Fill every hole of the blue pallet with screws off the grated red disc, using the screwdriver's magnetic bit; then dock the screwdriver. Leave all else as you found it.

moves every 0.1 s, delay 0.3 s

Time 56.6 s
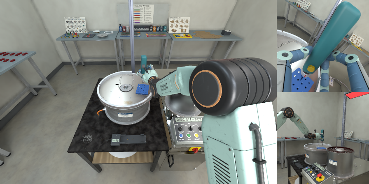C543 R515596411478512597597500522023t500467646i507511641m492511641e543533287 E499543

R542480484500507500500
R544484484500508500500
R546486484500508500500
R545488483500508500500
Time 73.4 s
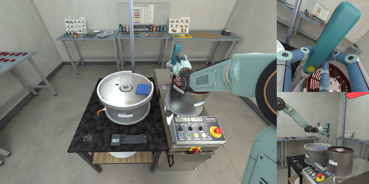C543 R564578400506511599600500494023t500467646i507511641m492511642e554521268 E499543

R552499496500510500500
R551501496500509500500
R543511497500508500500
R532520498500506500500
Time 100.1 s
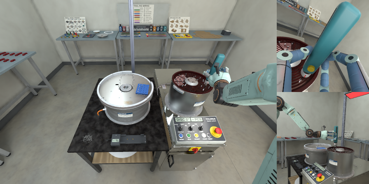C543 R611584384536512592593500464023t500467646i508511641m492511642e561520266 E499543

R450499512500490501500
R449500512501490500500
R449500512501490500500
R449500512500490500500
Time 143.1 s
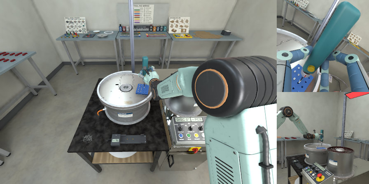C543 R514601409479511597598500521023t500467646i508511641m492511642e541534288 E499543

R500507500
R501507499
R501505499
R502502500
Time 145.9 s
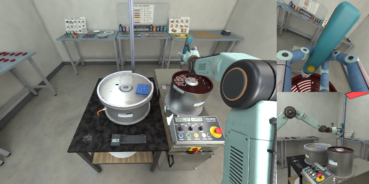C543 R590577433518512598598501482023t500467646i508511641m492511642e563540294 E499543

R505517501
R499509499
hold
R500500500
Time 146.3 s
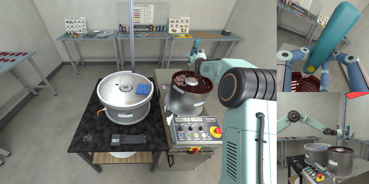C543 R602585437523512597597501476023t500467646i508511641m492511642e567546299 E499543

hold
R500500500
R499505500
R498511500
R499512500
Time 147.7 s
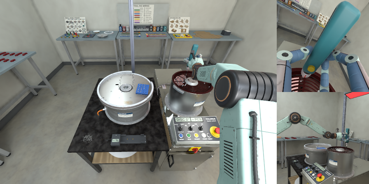C543 R601592437524511597597501476023t500467646i508511641m492511642e567549301 E499543

R486469494500498500500
R473472489500497500500
R461482484500495500500
R454493481500493500500
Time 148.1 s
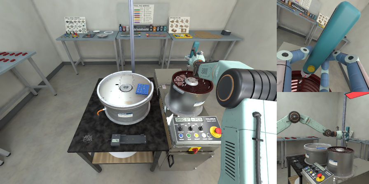C543 R600584436523512597597501477023t500467646i508511641m492511642e565544297 E499543

R452499481500493500500
R450500481500493500500
R451501481500493500500
R451502481500492500500
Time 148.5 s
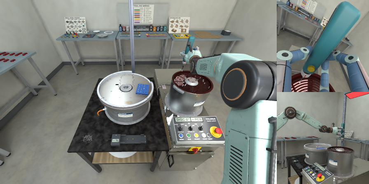C543 R582578429515512598599500485023t500467646i508511641m492511642e559535289 E499543

R451504481500492500500
R451506480500492500500
R451508480500492501500
R452509481500492501500
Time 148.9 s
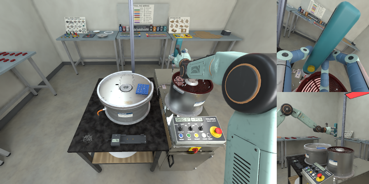C543 R561578421504511599600500496023t500467646i508511641m492511642e553529283 E499543

R452510482500491500500
R452513481500491500500
R452514481500491500500
R455516482500492500500
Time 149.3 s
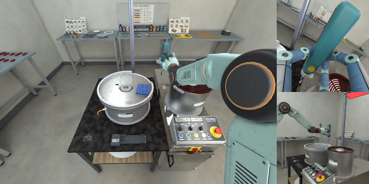C543 R540582413493511599600501507023t500467646i508511641m492511642e548527279 E499543

R465524486500493500500
R476531491500495500500
R488528496
R497518499
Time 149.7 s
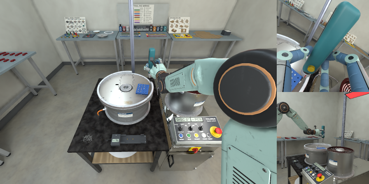C543 R520589405481511598598500519023t500467646i508511641m492511642e544527280 E499543

R501508499
R501503500
R500500500
hold
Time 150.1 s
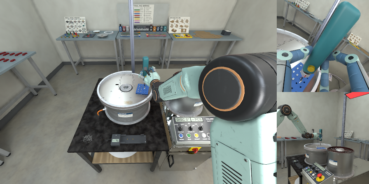C543 R515599403478511597598500522023t500467646i508511641m492511642e542531284 E499543

hold
R497500500
R494501501
R494503501
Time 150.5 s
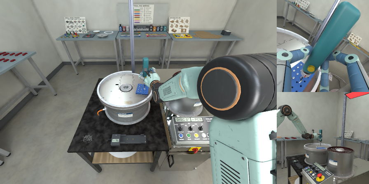C543 R515600403478511597598500522023t500467646i508511641m492511642e542531284 E499543

R496503501
R498504500
R500505500
R500506500
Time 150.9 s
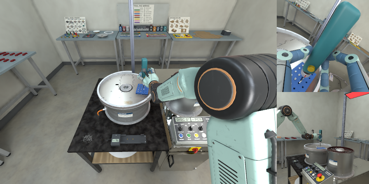C543 R513601404478511597598500522023t500467646i508511641m492511642e541532285 E499543

R500507500
R500506499
R500504499
R502502500
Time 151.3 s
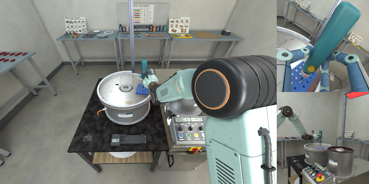C543 R513604404478511597598500522023t500467646i508511641m492511642e541533287 E499543

R504501500
R507500500
R509500500
R510499501
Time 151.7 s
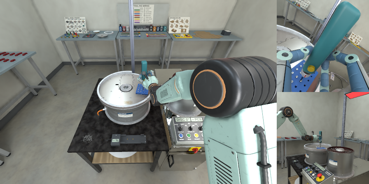C543 R513605404478511597598500522023t500467646i508511641m492511642e541534287 E499543

R510495501
R510486502
R513476503500502500500
R519467506500504500500
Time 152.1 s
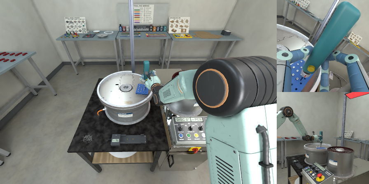C543 R517605404478511597598500522023t500467646i508511641m492511642e543533287 E499543

R526461509500505500500
R536466511500507500500
R542475513500508501500
R545480515500508501500
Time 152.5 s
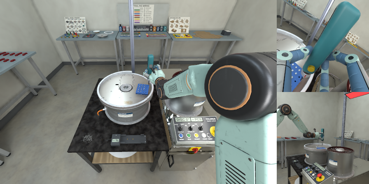C543 R526592407483511598599500517023t500467646i508511641m492511642e546528281 E499543

R547484515500509500500
R548486514500509500500
R548489515500509500500
R549491516500509500500
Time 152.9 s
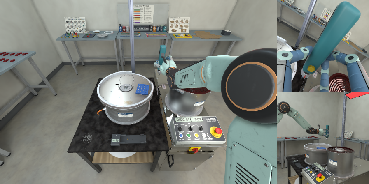C543 R546582413495512599600501505023t500467646i508511641m492511642e551527279 E499543

R549493515500508500500
R549495515500508500500
R549497515500508500500
R549498515501508500500
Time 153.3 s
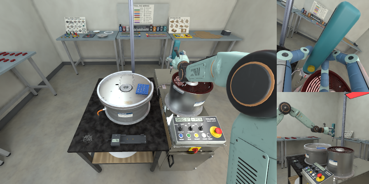C543 R567578419507512599600501493023t500467646i508511641m492511642e555529282 E499543

R548502515501507500500
R541512513500506500500
R530520509500505500500
R515521505
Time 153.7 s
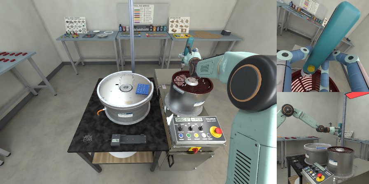C543 R589578426518512598598501482023t500467646i508511641m492511642e561535288 E499543

R505517501
R501509499
hold
hold
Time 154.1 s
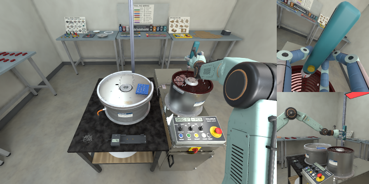C543 R597586429522512597597501478023t500467646i508511641m492511642e565540293 E499543

R499500500
R499501500
R499506500
R499511500
R499511500
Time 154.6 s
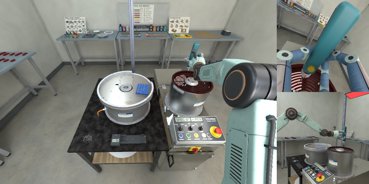C543 R597587429522512597597501477023t500467646i508511641m492511642e565540294 E499543

R500508500
R500504499
R500502499
hold
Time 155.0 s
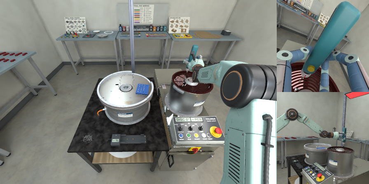C543 R597591429522512597597501477023t500467646i508511641m492511642e565542295 E499543

hold
R500498500
R500493500
R500482500
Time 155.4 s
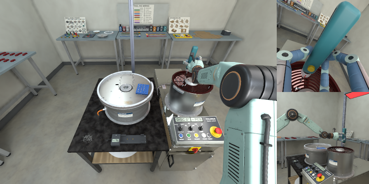C543 R597592429522511597597501477023t500467646i508511641m492511642e565542296 E499543

R498473499
R487469495500498500500
R475472491500496500500
R463481486500495500500
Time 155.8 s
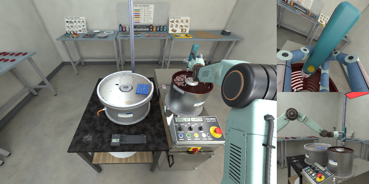C543 R597585429522512597597501477023t500467646i508511641m492511642e564540293 E499543

R455493483500494500500
R452499482501493500500
R452500482501493500500
R452501482500493500500
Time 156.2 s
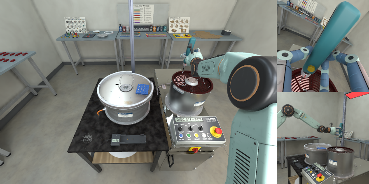C543 R582578423515512598599501484023t500467646i508511641m492511642e559532286 E499543

R452502482500492500500
R452504482500492500500
R453506483500492500500
R453508483500491500500
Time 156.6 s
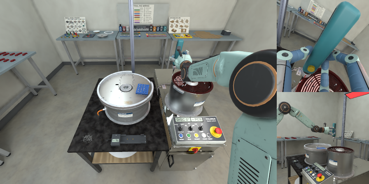C543 R561578415505511599600500495023t500467646i508511641m492511642e554527279 E499543

R453510483500491500500
R454511483500492500500
R454512483500491500500
R454513483500491500500
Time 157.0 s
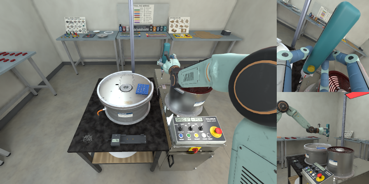C543 R540582408493511599600500507023t500467646i508511641m492511642e549525276 E499543

R457516484500492500500
R467524487500494500500
R479530492500495500500
R489527496
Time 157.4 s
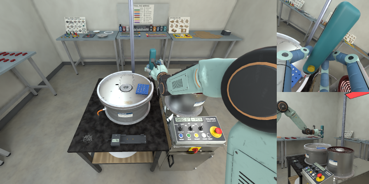C543 R520588401481511598598500519023t500467646i508511641m492511642e545525276 E499543

R497518499
R500509499
hold
hold
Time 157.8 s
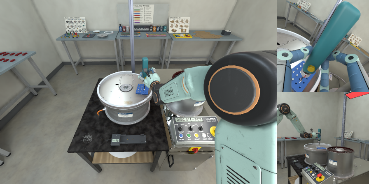C543 R514599398477511597597500523023t500467646i508511641m492511642e543529281 E499543

hold
R497500501
R495501501
R495502500
R496503499
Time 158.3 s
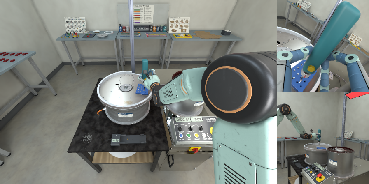C543 R513600398477511597597500523023t500467646i508511641m492511642e542529282 E499543

R498504499
R500505500
R500506500
R500507500
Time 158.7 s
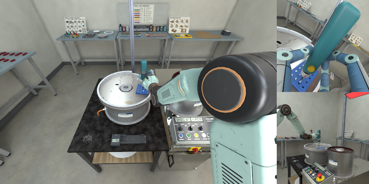C543 R512601398477511597597500523023t500467646i508511641m492511642e541530283 E499543

R500507500
R501505500
R502502500
R504500500
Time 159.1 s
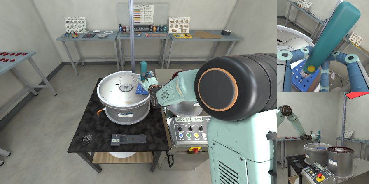C543 R512605399477511597597500523023t500467646i508511641m492511642e541532285 E499543

R506500500
R508500500
R510498500
R511495501
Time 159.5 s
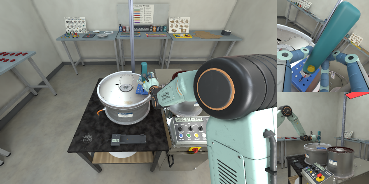C543 R513605399477511597597500523023t500467646i508511641m492511642e542532285 E499543

R511487501500501501500
R513477502500502501500
R519467503500504500500
R525463505500505500500
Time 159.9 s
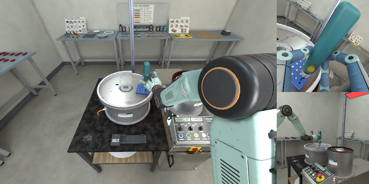C543 R518603399477511597597500523023t500467646i508511641m492511642e544530284 E499543

R533467507500506500500
R541474508500508500500
R546479509500509500500
R547483509500509500500
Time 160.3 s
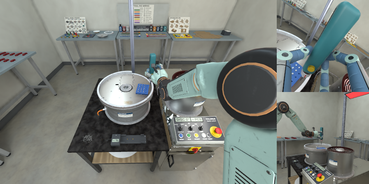C543 R529589401484511598599500516023t500467646i508511641m492511642e547525276 E499543

R547486509500509500500
R548489509500509500500
R548490509500509500500
R549492509501509500500
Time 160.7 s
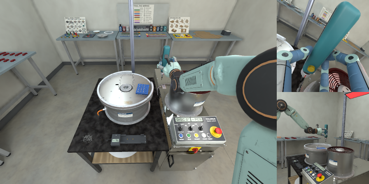C543 R549581405497512599600500503023t500467646i508511641m492511642e551523273 E499543

R549494509501509500500
R549496509500509500500
R549498509500509500500
R549499509500508500500
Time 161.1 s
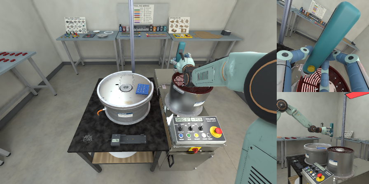C543 R571578409510511599600500490023t500467646i508511641m492511642e556524275 E499543

R550500510500508500500
R550500510500508500500
R549500509500508500500
R547502508500507500500
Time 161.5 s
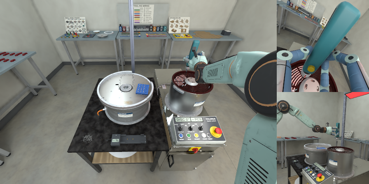C543 R593578413521512597598500478023t500467646i508511641m492511642e561528280 E499543

R538511507501506500500
R528520505501504500500
R515521503
R504516500500501500500
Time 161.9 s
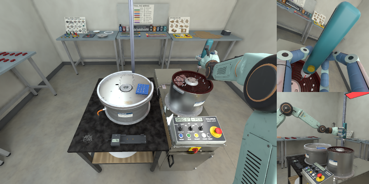C543 R613580417531511594595500469023t500467646i508511641m492511642e567533286 E499543

R500509499
hold
hold
hold
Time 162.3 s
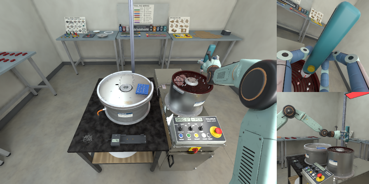C543 R617587417533511594594500467023t500467646i508511641m492511642e569537289 E499543

R499505500
R499511500
R499512500
R500509500
R500505500
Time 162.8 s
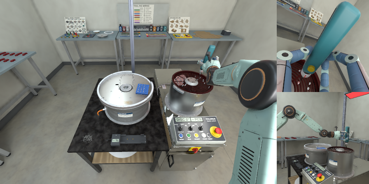C543 R617589418533511594594500467023t500467646i508511641m492511642e570538290 E499543

R500502500
hold
hold
R500497500
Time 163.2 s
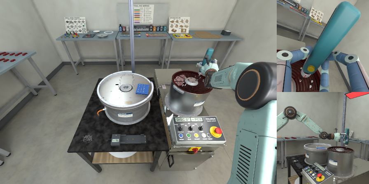C543 R617592418533511594594500467023t500467646i508511641m492511642e570539291 E499543

R500492500
R500481500
R497473499
R484470499500498500500
R469472499500496500500
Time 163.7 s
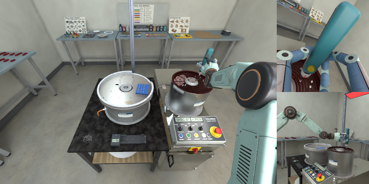C543 R617590418533512594594500467023t500467646i508511641m492511642e570538290 E499543

R457483498500494500500
R450494498500492500500
R447499498500492500500
R447499499501492501500
